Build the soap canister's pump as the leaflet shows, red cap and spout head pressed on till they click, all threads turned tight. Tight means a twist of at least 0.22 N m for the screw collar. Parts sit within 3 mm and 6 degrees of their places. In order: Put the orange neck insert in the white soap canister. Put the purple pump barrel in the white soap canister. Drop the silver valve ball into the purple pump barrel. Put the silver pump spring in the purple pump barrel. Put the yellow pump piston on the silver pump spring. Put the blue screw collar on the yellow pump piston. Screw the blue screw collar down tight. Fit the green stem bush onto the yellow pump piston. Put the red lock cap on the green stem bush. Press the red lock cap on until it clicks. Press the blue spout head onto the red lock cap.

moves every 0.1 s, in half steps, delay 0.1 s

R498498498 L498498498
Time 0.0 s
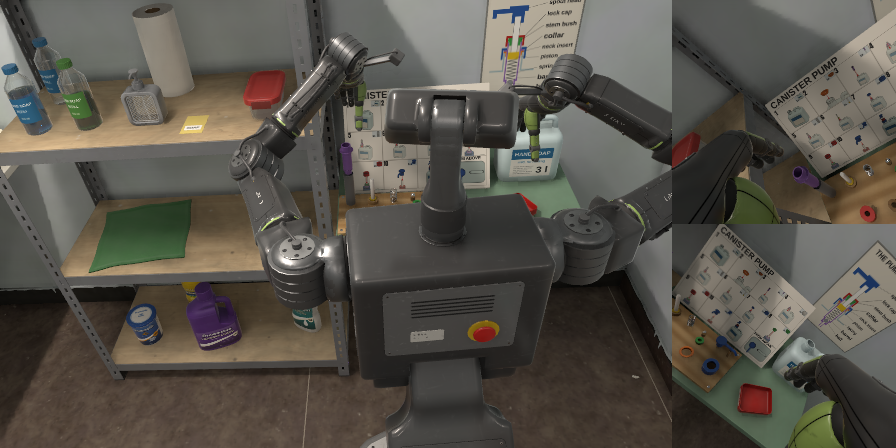C540 R589667505500600500494500600096t515488623i521606624m504606625r487607622l472604602e653653450 L500665541500600500505500400096t515512623i521394624m504394625r487393622l472396602e447656479

R476498484
R443496465
R418496453
R411498450e455466556
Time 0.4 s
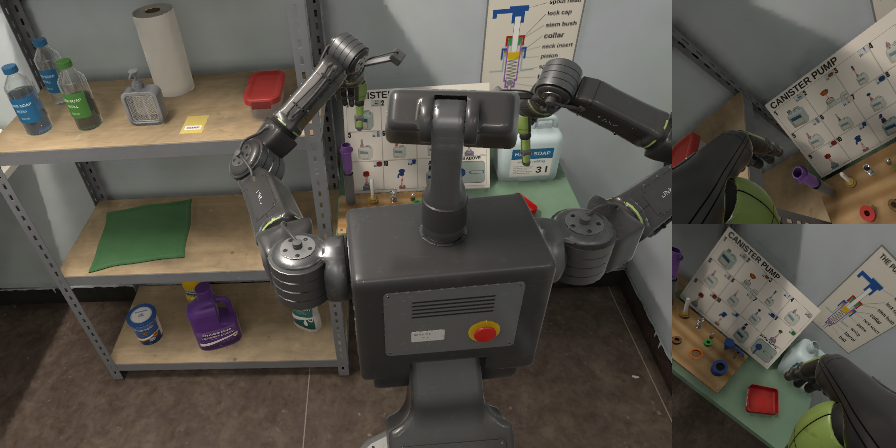C540 R582667500499600500494500600096t515488623i521606624m504606625r487607622l472604602e650653453 L500665541499600500505500400096t515512623i521394624m504394625r487393622l472396602e447656479

R411498448e452446549
R415496446e451428539
R415496446e444418534
R415498448e434420534
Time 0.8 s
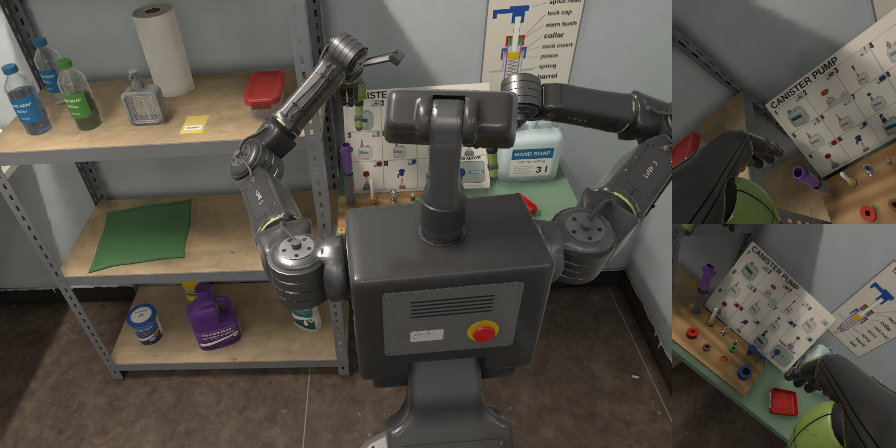C540 R563667489500600500495500600096t515488623i521606624m504606625r487607622l472604602e640642464 L500665541500600500505500400096t515512623i521394624m504394625r487393622l472396602e447656479

R415498450e424422531
R415498450e414430531
R415498448e408430522
R415496448e403432513
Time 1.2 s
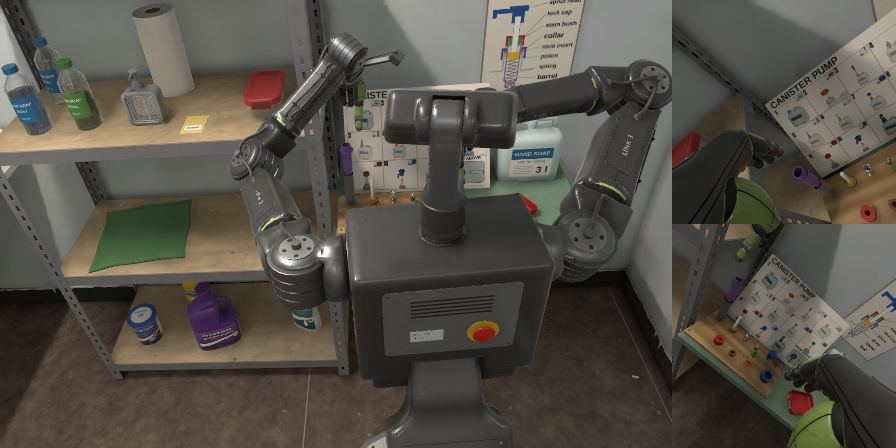C540 R545667479500600500495500600096t515488623i521606624m504606625r487607622l472604602e623625471 L500665541500600500505500400096t515512623i521394624m504394625r487393622l472396602e447656479

R415496448e397444510
R415498448e393458510
R437498462
R473498482
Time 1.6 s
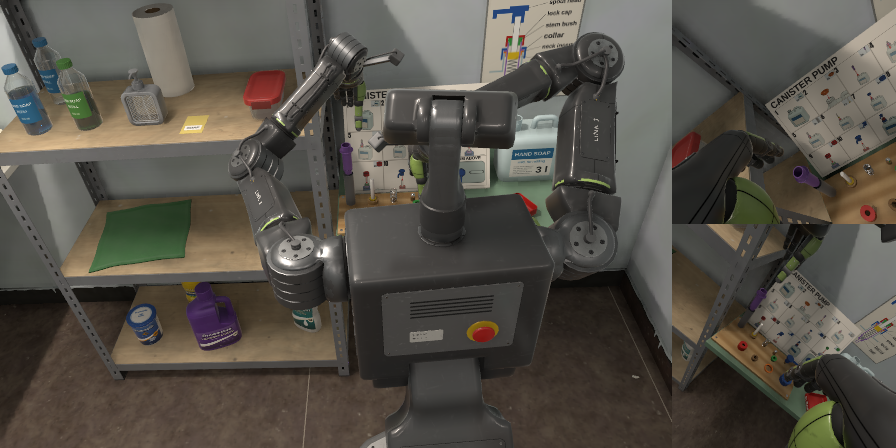C540 R527667468501600500495500600096t515488623i521606624m504606625r487607622l472604602e600612473 L500665541500600500505500400096t515512623i521394624m504394625r487393622l472396602e447656479

hold
hold
hold
hold
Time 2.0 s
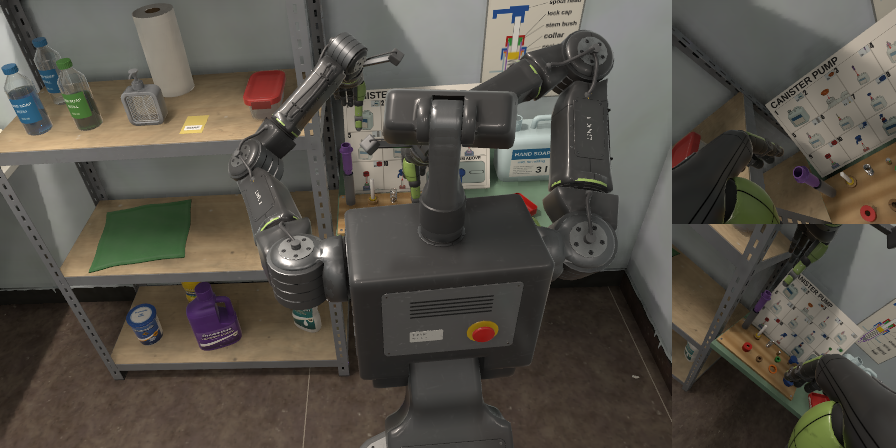C540 R525667467500600500495500600096t515488623i521606624m504606625r487607622l472604602e596610473 L500665541500600500505500400096t515512623i521394624m504394625r487393622l472396602e447656479

hold
R501496496
hold
hold
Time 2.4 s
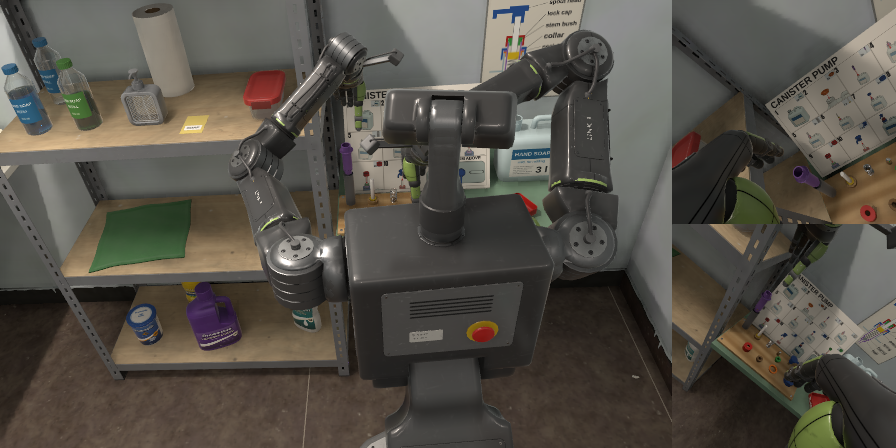C540 R525667467500600500494500600096t515488623i521606624m504606625r487607622l472604602e596610473 L499665541500600500505500400096t515512623i521394624m504394625r487393622l472396602e447656479

hold
B501498500
B504492500
B507484500
B511476500
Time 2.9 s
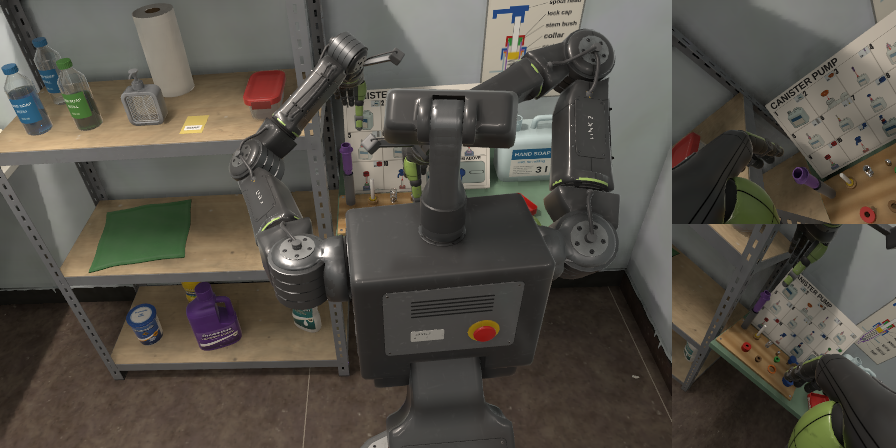C540 R526667467500600500494500600096t515488623i521606624m504606625r487607622l472604602e597610474 L501664542500600500505500400096t515512623i521394624m504394625r487393622l472396602e449656479

R510498502500500502500 B515468499
B519461499
B521455499
B524450499
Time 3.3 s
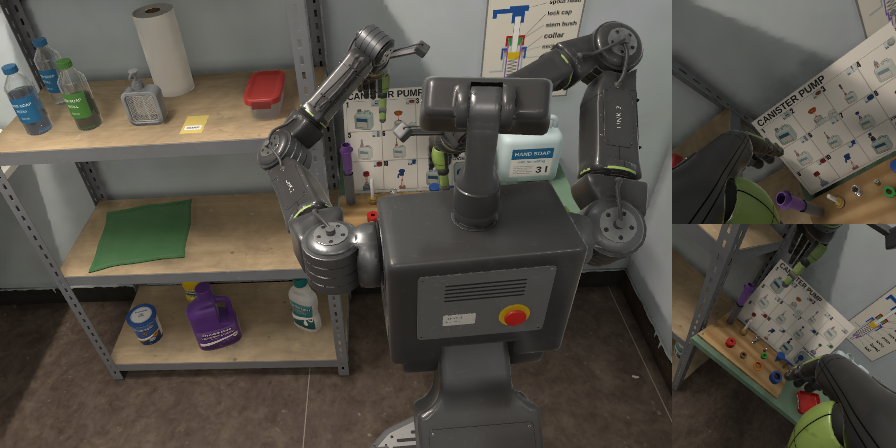C540 R542667476500600500495500600096t515488623i521606624m504606625r487607622l472604602e611611481 L516665550500600500505500400096t515512623i521394624m504394625r487393622l472396602e462656487

B526445499
B527442499
B528438499
B530436499
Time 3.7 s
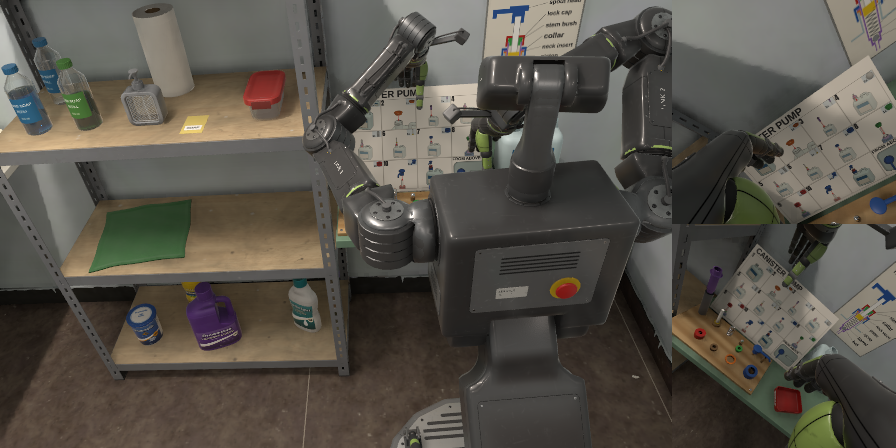C540 R565667488500600500495500600096t515488623i521606624m504606625r487607622l472604602e633611493 L540665563500600500504500400096t515512623i521394624m504394625r487393622l472396602e484656499

B530436499
B530437499
B529438499
B528440499
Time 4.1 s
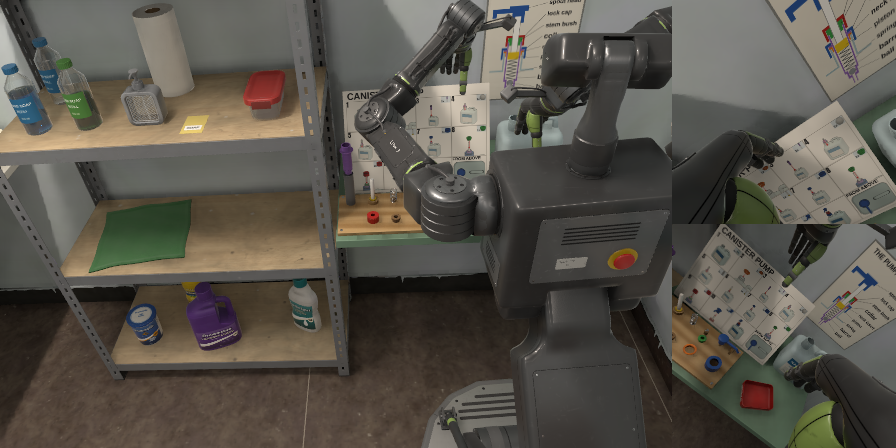C540 R593667502500600500495500600096t515488623i521606624m504606625r487607622l472604602e660610506 L568665577500600499504500400096t515512623i521394624m504394625r487393622l472396602e511656513

B527443499
B525447499
B522453499
B519459499
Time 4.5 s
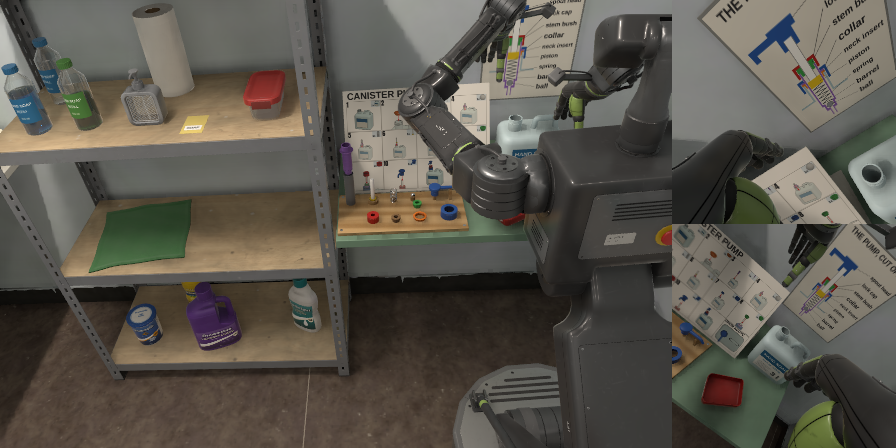C540 R617667515499600500496500600096t515488623i521606624m504606625r487607622l472604602e685610519 L592665590499600499504499400096t515512623i521394624m504394625r487393622l472396602e536656526

B516466500
B513473500
B509481500
B505489500
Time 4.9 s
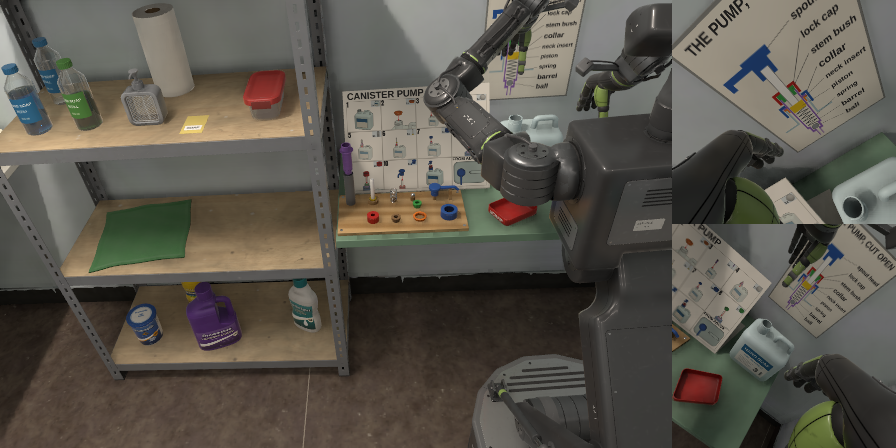C540 R630667522499600500496500600096t515488623i521606624m504606625r487607622l472604602e699610527 L606665597499600500504500400096t515512623i521394624m504394625r487393622l472396602e551656534

hold
hold
hold
hold
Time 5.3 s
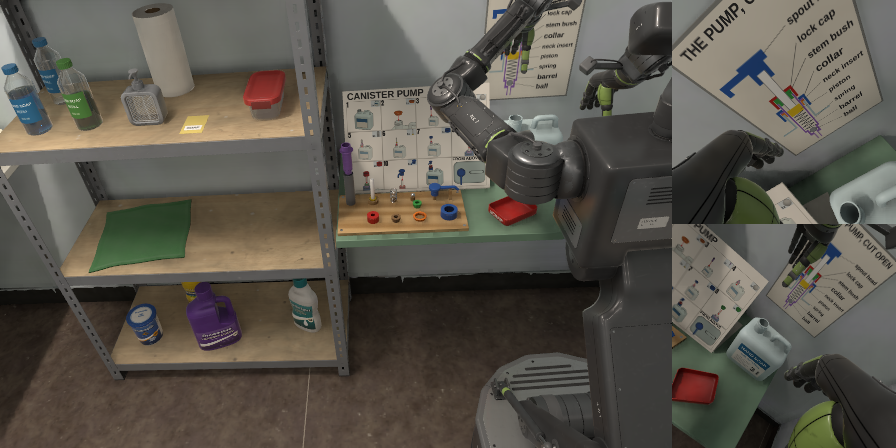C540 R631667522500600500496500600096t515488623i521606624m504606625r487607622l472604602e702610528 L606664597500600500504500400096t515512623i521394624m504394625r487393622l472396602e554656535

hold
hold
hold
hold
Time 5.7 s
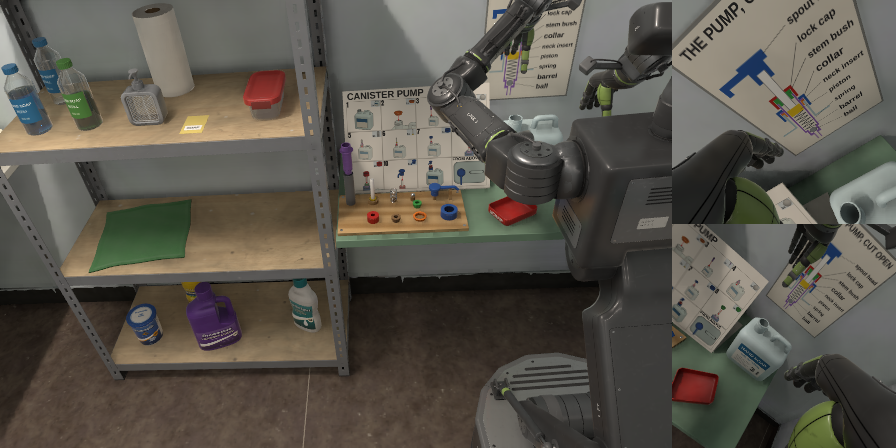C540 R632667523500600500496500600096t515488623i521606624m504606625r487607622l472604602e702610528 L607665597500600500504500400096t515512623i521394624m504394625r487393622l472396602e554656535

hold
hold
Li501500500r500513502l500503502
Li502500500m501500500r501546492l502524507
Lm502500500r502561468l506556494
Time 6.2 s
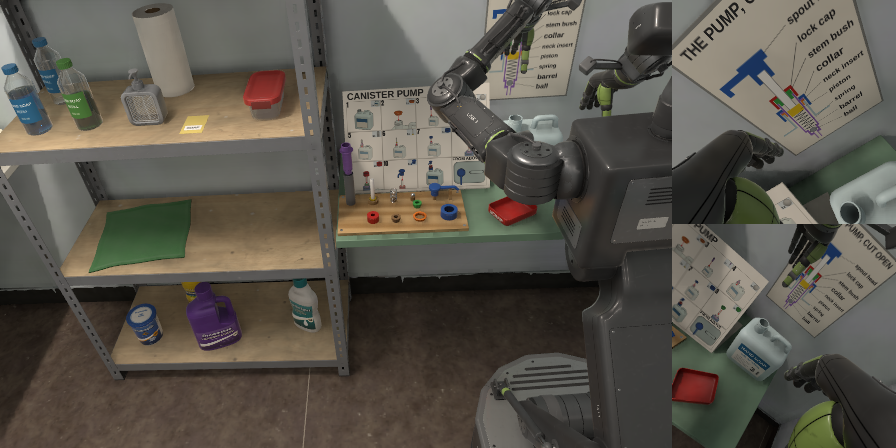C540 R631667523500600500496500600096t515488623i521606624m504606625r487607622l472604602e702610528 L607665597500600500504500400096t515512623i521394624m504394625r487396622l472396603e554656535

Li502500500r502550450l507561465
Lr501520456l504538454
Lr501504475l501510464
Ll500500488
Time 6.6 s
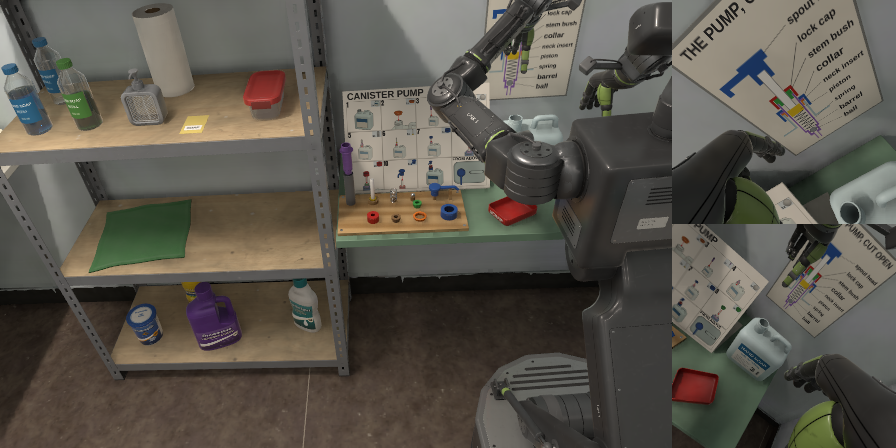C540 R631667523500600500496500600096t515488623i521606624m504606625r487607622l472604602e702610528 L607665597500600500504500400096t515512623i524395624m506394625r490460576l479462575e554656535

Lt500498501i500503501m500502500r501501496l501499495
L491496491500502500500t500488501i500515501m500512500
L479494480500506500500
L459508467500510500500t500487501i500511500m500512500
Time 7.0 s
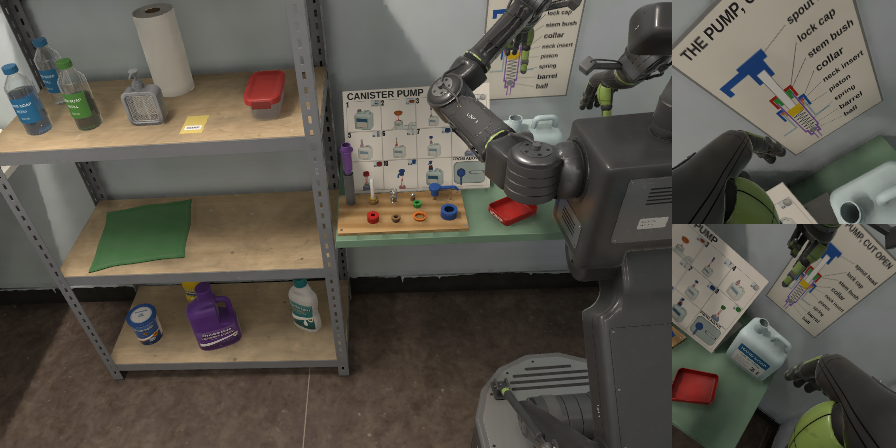C540 R632667523500600500496500600096t515488623i521606624m504606625r487607622l472604602e702610528 L606664597500600500503500400095t515509624i524400626m506397625r490460566l479461561e553656535

L440532454500514500500t500488500i500510500m500512500
L431548447500518500500t500489500i500504500m500512500
L432556445500520500500t500496500i500504500m500505500
L433558447500522500500i500499500
